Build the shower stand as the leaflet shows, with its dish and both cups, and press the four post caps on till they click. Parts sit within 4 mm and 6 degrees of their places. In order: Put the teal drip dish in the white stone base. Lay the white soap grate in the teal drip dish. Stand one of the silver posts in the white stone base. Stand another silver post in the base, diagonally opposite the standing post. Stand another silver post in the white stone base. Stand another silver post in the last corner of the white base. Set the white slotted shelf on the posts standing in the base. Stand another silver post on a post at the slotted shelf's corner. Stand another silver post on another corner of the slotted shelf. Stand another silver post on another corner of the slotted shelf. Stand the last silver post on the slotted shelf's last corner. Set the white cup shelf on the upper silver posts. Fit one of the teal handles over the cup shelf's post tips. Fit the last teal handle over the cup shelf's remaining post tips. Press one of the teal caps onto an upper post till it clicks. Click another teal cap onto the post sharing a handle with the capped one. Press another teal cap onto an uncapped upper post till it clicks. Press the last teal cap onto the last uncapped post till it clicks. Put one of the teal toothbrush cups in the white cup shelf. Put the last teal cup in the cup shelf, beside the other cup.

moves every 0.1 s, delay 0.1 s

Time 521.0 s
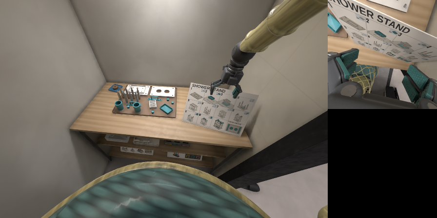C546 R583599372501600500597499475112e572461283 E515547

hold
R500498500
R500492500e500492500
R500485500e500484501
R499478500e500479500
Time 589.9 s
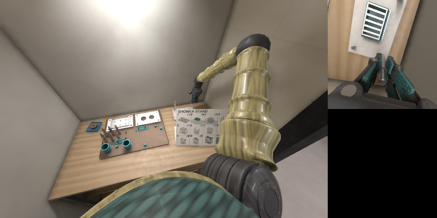C543 R573674461501600501489499599015e585532370 E464543

R498507499
R498507499
R499508499
R499511500
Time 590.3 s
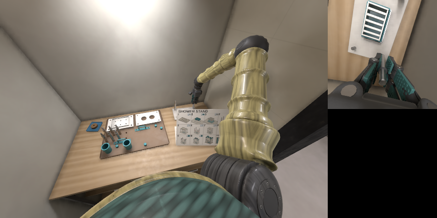C543 R574676462501600502489499599015e586534372 E464543

R500513500
R503502500500500501500
hold
hold
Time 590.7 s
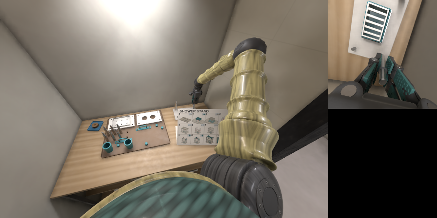C542 R579674465502600502489498599015e593536375 E464543

hold
hold
R502502501
hold
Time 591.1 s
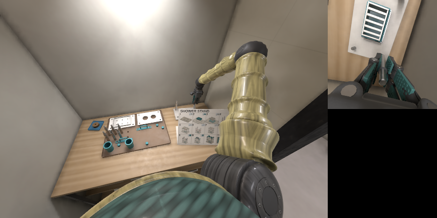C542 R580676466500600501489499599015e594538376 E464543

R499499499
R499497499
R501496500500500500500
R503497501500500502500
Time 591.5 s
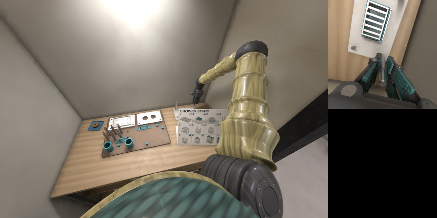C542 R581675466501600502489499599015e595537376 E464543

R503500501
R501502500500500501500
R499504500
R499504499
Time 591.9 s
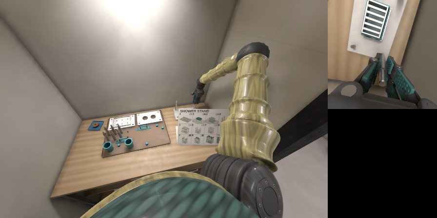C542 R581676466498600501489499599015e596539375 E464543

R499504498
R499504498
R499504498
R499504499
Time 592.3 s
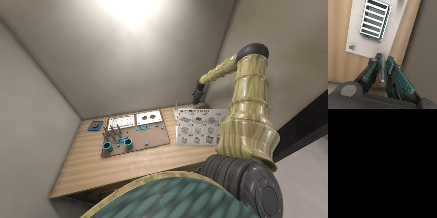C542 R580678465498600501489499599015e594540374 E464543

R499505499
R499505498
R499505498
R500507499
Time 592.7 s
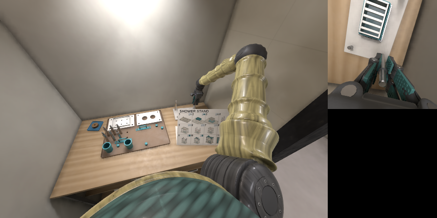C542 R579680465498600502489498599015e593540375 E464543

R500509499
R501512499
R502502501
R503502500
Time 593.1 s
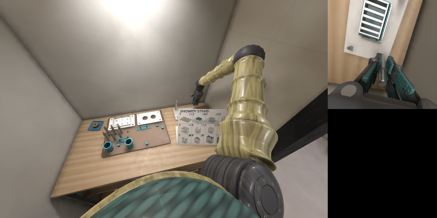C542 R582680467500600502489498599015e596542378 E464543

hold
hold
hold
hold
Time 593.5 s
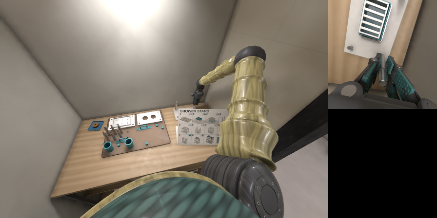C542 R581680467498600501489499599015e595542377 E464543

R499499499500500500500
hold
hold
hold
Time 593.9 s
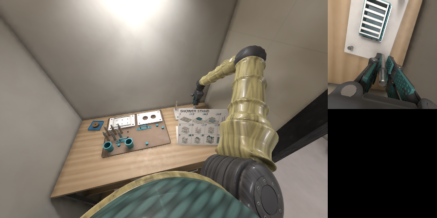C542 R582680467498600501489499599015e596542377 E464543

hold
hold
hold
hold
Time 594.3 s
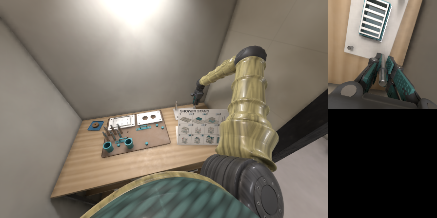C542 R581680466497600501489499599015e596542376 E464543

hold
hold
R499499499500500500518
hold
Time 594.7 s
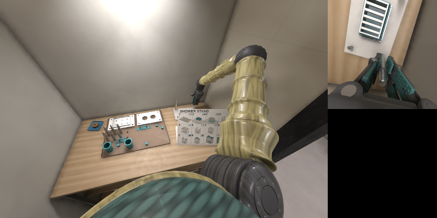C542 R580680466497600500489499599015e595542375 E464543

hold
hold
R498497498501500499500
R498490497501500498500
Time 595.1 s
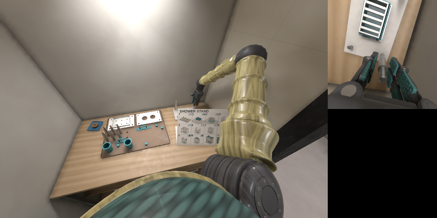C543 R579680465497600500490499599033e593540374 E464543

R496480497
R490465495
R480455490
R462458482
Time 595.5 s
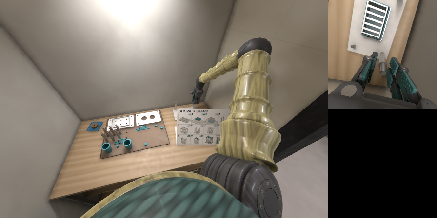C543 R576670462498600501490498599033e589528368 E464543

R446469475
R437483472
R432492471
R432497470e477501509
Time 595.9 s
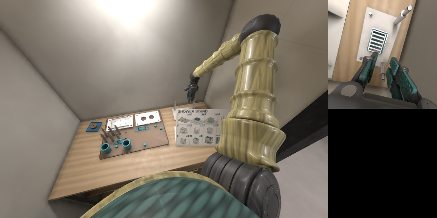C543 R552659451499600502490498599033e572512365 E464543

R434498471e479504509
R436499472e477504509
R439500474e475504509
R440501475499500500500e473503507
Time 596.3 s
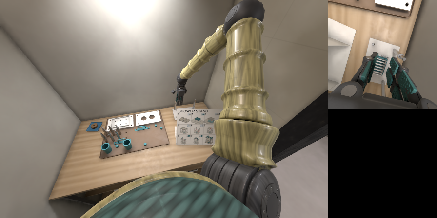C543 R527658441500600502490498599033e557506369 E464543

R443502476
R445503476
R448503478
R447503478
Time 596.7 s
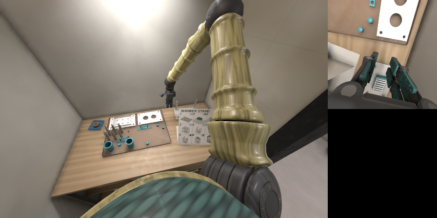C542 R505658433501600502490498599033e545504374 E464543

R441499474500501500500
R436496470
R435496469
R437498471
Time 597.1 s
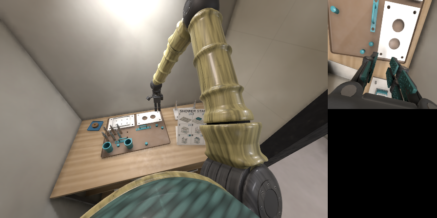C542 R478658421501600502490498600033e520501368 E464543

R440499474500500500500
R442500476
R442499475
R439498472500500500500
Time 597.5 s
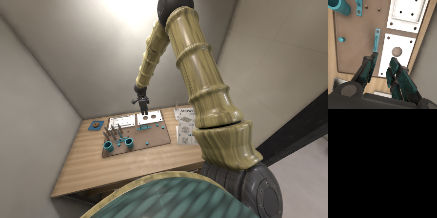C542 R452658410501600502490498600033e501501363 E464543

R437497471
R438498472500500500500
R441499475
R444501476
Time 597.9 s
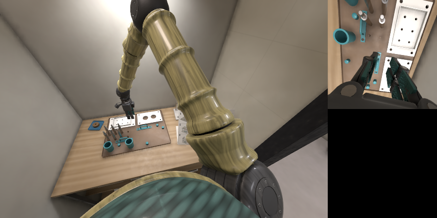C542 R426657398502600502490498600033e482503356 E464543

R447503478500500500500
R462511483
R477519490
R491522496
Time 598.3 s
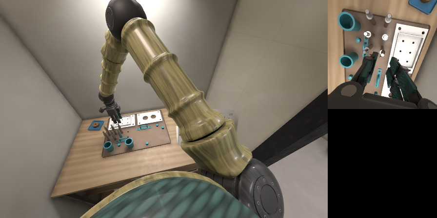C542 R406661390503600502490499600033e470510352 E464543

R498519499
R500510500
hold
hold
